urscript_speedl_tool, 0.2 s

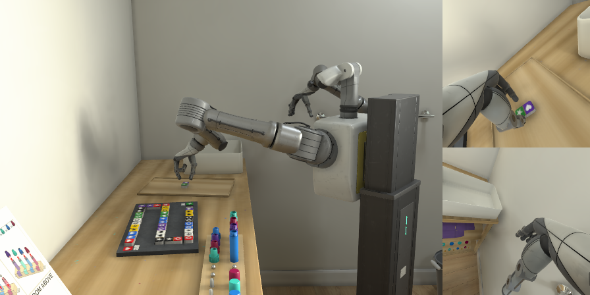R 403 289 2190, 0 100 0, -72 0 70, 104, tips 9 -10 133, 25 112 135, 7 113 135, -11 113 131. L -169 497 1787, 1 100 0, 98 -1 -17, 19, tips 14 -25 134, 17 -76 135, 7 -47 80, -11 -43 71. Base. Camera 1349, 0 20 98, 100 2 0

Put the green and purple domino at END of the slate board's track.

speedl(in_tool([0.000, 0.000, 0.000, 0.00, 0.00, 0.00]), a=5) # right
rq_move(0) # right
set_thumb([0.000, 0.000, 0.000]) # right
set_index([0.000, 0.000, 0.000]) # right
set_middle([0.000, 0.000, 0.000]) # right
set_ring([0.000, 0.000, 0.000]) # right
speedl(in_tool([0.008, -0.002, 0.004, 0.01, -0.01, -0.11]), a=5) # left
rq_move(207) # left
set_thumb([0.000, 0.000, 0.000]) # left
set_index([0.000, 0.000, 0.000]) # left
set_middle([0.000, 0.000, 0.000]) # left
set_ring([0.000, 0.000, 0.000]) # left
set_base([0.000, 0.000, 0.00])
